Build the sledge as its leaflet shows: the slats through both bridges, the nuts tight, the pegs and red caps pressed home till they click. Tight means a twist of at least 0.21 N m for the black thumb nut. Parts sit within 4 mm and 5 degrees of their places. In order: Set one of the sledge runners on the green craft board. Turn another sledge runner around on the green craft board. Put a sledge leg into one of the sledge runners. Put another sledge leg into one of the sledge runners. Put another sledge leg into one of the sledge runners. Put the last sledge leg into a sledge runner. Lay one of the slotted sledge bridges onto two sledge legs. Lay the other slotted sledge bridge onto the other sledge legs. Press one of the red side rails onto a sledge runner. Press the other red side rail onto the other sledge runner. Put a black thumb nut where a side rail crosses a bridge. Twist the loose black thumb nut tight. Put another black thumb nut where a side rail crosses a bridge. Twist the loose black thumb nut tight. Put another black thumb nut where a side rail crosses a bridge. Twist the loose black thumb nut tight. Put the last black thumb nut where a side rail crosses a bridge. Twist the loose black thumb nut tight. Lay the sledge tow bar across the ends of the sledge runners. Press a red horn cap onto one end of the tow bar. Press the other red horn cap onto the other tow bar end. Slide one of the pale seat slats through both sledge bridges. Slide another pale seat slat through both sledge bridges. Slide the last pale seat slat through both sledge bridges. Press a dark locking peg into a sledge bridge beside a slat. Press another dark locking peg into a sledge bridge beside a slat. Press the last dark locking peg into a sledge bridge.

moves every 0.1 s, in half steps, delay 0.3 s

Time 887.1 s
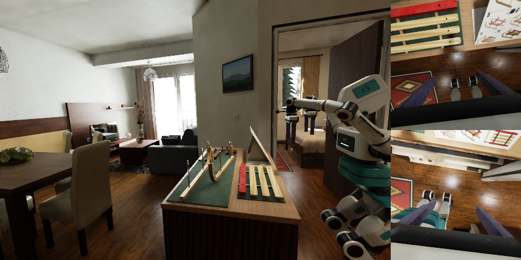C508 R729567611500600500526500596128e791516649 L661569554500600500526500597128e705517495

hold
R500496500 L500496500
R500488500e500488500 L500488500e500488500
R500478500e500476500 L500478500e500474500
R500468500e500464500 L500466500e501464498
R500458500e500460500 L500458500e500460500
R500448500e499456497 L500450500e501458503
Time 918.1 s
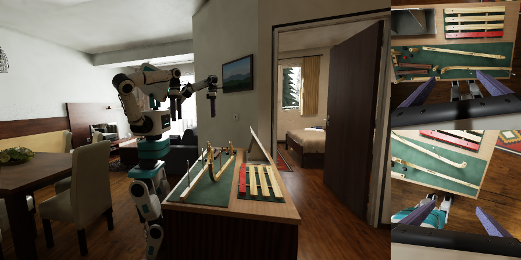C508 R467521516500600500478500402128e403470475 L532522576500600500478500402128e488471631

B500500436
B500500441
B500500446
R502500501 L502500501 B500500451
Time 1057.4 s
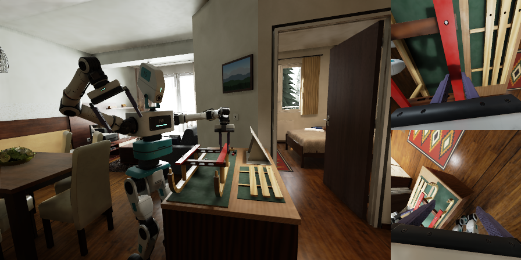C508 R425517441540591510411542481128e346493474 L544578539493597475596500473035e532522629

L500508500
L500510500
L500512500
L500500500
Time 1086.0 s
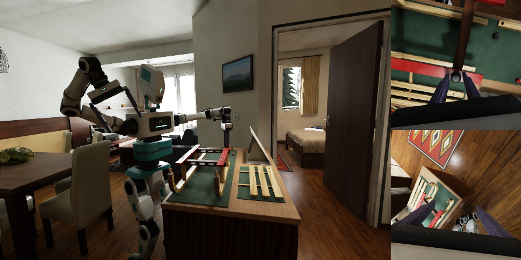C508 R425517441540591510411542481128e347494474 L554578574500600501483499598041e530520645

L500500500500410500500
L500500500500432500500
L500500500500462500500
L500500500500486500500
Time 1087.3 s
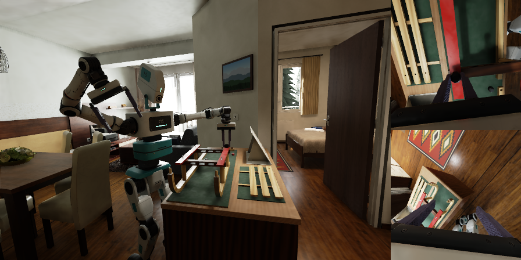C508 R425516441540591510411542481128e346493474 L554578574500600501403500524030e531520645

L500500500500528500500
L500500500500556500500
L500500500500582500500
L500500500500600500500e500498500
L500500500500606500500
L500500500501608503500
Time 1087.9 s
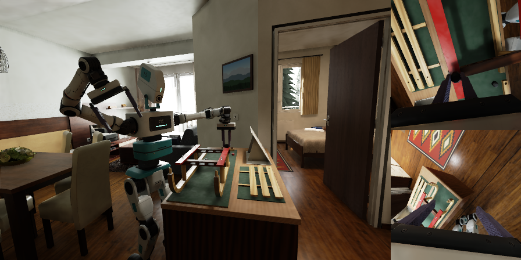C508 R425517441540591510411542481128e346493474 L554578574500600501411500545030e531520645

L500500500501610503500
L499500502502610501500
L499500502502608501500e500500500
L500500500502608501500
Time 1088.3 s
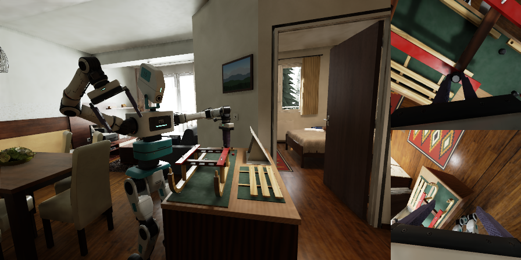C508 R425517441540591510411542481128e346493474 L554578574501600501469500595030e531520645

L500500500502610501500
L499500502502610501500
L499498502502608501500
L500498500504608501500e500494494
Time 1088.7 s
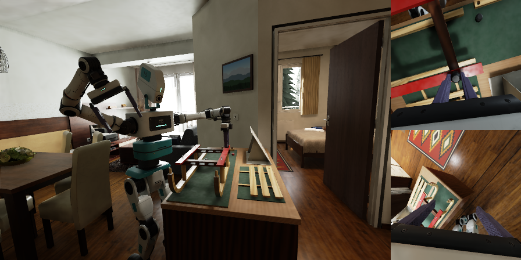C508 R425516441540591510411542481128e346493474 L554578574501600500550500587030e531521645

L500498500504610501500
L500498500502610501500
L500498500502608501500
L499498502502608501500
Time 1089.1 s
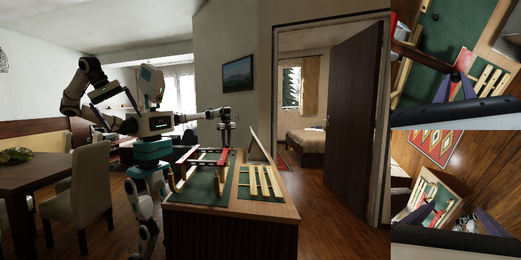C508 R425517441540591510411542481128e346493474 L554578574500600500598500522030e531521645

L499498502502610501500
L502498501502610501500e501498496
L502498501502610501500
L499498502502608501500
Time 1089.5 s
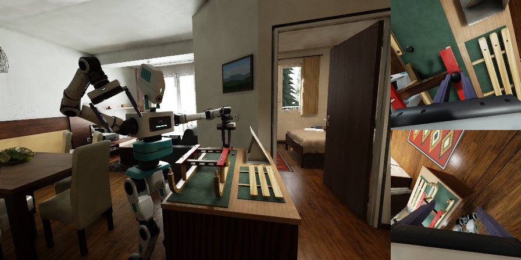C508 R425516441540591510411542481128e347493474 L554578574500600500582500442030e531522645

L499498502502608501500
L499498502502610501500
L499498502502610501500e499492497
L500498500502606501500
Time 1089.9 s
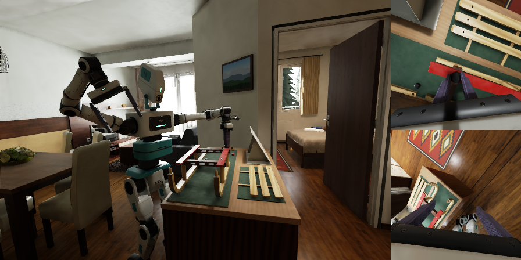C508 R425517441540591510411542481128e346493474 L554579574500600500502500400030e531523645

L500498500502590501500
L500498500503570499500
L500498500503538499500
L500498500502512501500
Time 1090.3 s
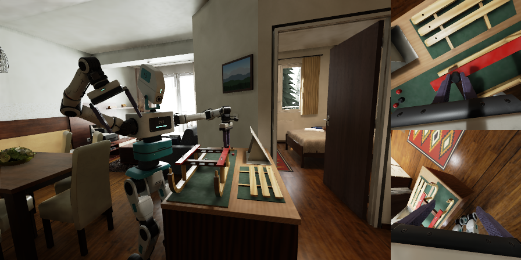C508 R425517441540591510411542481128e347494474 L554579574500600500435500424030e531523645

hold
hold
hold
hold
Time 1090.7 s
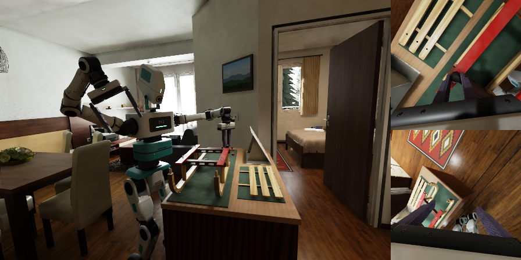C508 R425516441540591510411542481128e347494474 L554579574500600500414500449030e531523645

L500496500
hold
hold
hold
L500496500501500498511
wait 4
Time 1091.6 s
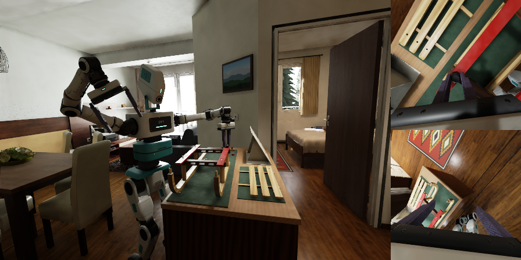C508 R425517441540591510411542481128e347494474 L554578574500600500414500449030e531523645

hold
L499502502502486501500
L499502502500458500500
L500502500500430500500
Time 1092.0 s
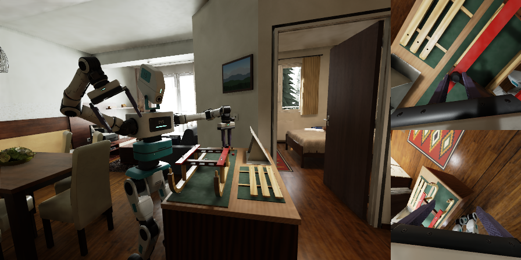C508 R425517441540591510411542481128e347494474 L554578574501600500414501449041e531523645

L500500500500408500500
L498500499500396500500
L500500500500392500500
L500500500498392499500e499490502
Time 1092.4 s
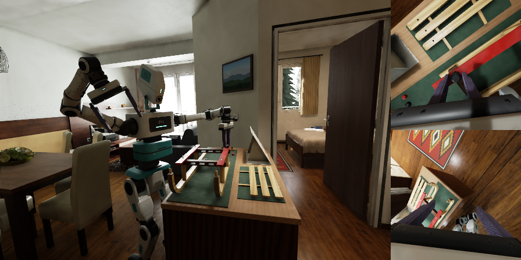C508 R425516441540591510411542481128e347494474 L554578574500600501440501420041e531523644

L500500500499392497500
L500500500501390498500
L500500500500390500500
L500500500500392500500
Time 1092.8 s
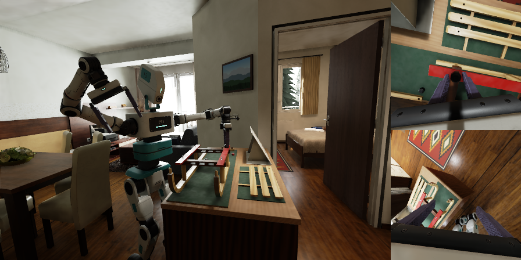C508 R425516441540591510411542481128e347494474 L554578574500600501518501402041e531522644

L500500500500392500500
L500500500498392499500
L500500500499392497500
L500500500501392498500e500494500
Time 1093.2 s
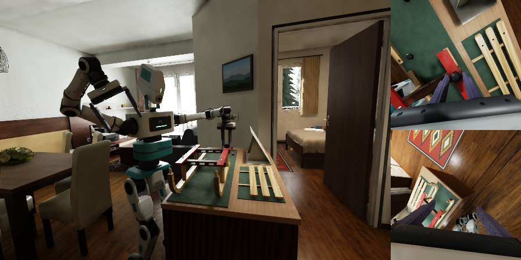C508 R425517441540591510411542481128e347494474 L554578574500600501590500456041e531522644

L500500500500392500500
L500500500498390499500
L500500500500390500500
L500500500501392498500
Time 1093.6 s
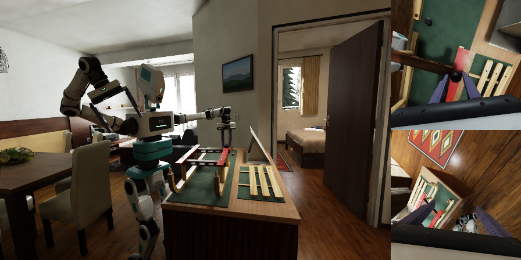C508 R425516441540591510411542481128e346493474 L554578574500600501593499537041e531521644

L500500500501392498500e497490501
L500500500500392500500
L500498500498392499500
L500500500501392498500
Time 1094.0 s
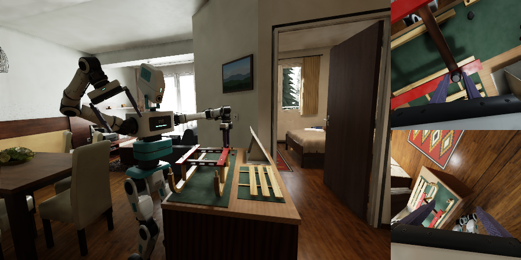C508 R425517441540591510411542481128e346493474 L554578574501600501545499589041e531521644

L500500500500390500500
L500500500500390500500
L500500500500392500500
L500500500501402498500
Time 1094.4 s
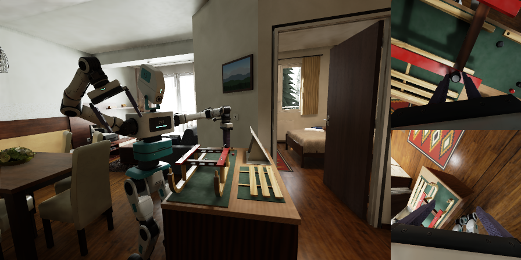C508 R425516441540591510411542481128e347494474 L554578574500600501454499589041e530520645

L500500500501418498500e500492500
L500500500500446500500
L500500500500476500500
hold
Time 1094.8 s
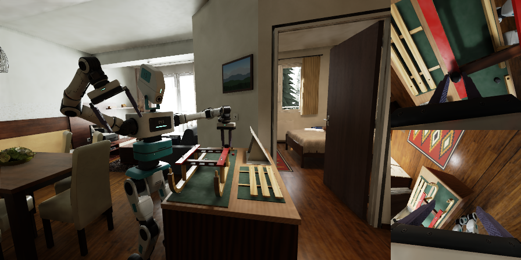C508 R425516441540591510411542481128e347493474 L554578574501600501406500535041e530519645

hold
L500500500500502500460
hold
L500500500
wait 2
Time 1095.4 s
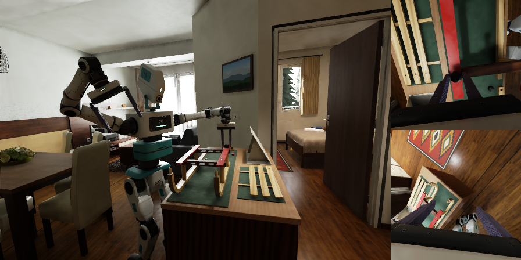C508 R425517441540591510411542481128e347493474 L554578574501600501403500525041e530519645

hold
L500500500500504500500
L500500500499528502500
L500500500499556502500
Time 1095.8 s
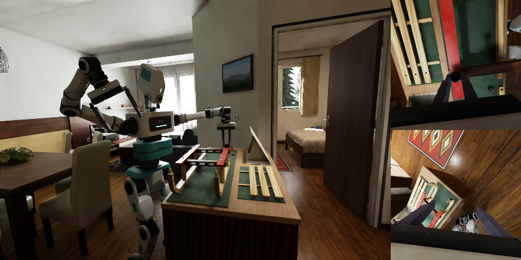C508 R425517441540591510411542481128e347493474 L554578574501600501403500525030e530519645

L498500499499582502500
L498500499499600502500
L498500499501608503500
L500500500501608503500e501500498
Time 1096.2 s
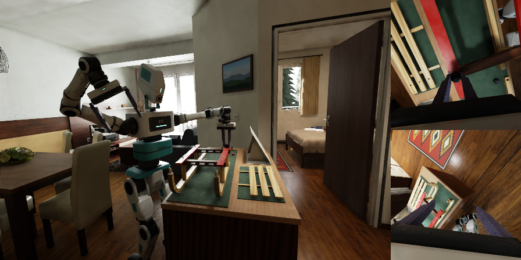C508 R425517441540591510411542481128e347493474 L554578574501600501415500553030e530519645

L500500500501608503500
L500500500501608503500
L497500501502610501500
L498500499502610501500
